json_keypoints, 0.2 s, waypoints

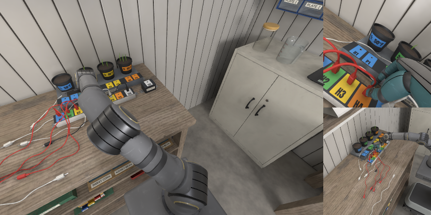R 617 199 68, 0 24 -97, 100 0 0, 1, tips 14 29 105, 14 49 105, 5 37 55. Base. Head -30 49. Camera 7 120 571, 57 -34 -75, -51 -86 0
{"arm": {"points": [617.8, 169.9, 184.0, 607.0, 198.9, 67.6, 627.8, 199.0, 67.6], "thumb": [13.9, 29.3, 104.9], "index": [13.8, 48.7, 105.4], "middle": [5.2, 36.7, 54.7]}, "base": [0.0, 0.0, 0.000], "head": [-0.532, 0.849]}

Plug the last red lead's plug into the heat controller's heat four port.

{"arm": {"points": [611.9, 170.5, 193.0, 596.5, 199.3, 76.6, 626.2, 199.4, 76.5], "thumb": [13.4, 22.3, 104.9], "index": [12.8, 56.7, 105.4], "middle": [5.2, 36.7, 57.2]}, "base": [0.0, -0.1, 0.000]}
